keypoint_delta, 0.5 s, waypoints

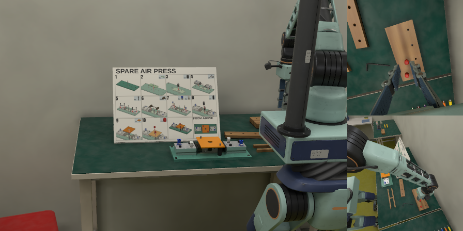R 490 550 1779, -1 100 0, -15 0 99, 29. Base. Camera 649, 1 33 95, 100 -3 0

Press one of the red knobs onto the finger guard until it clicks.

R504509504501501502501500502 B500500500
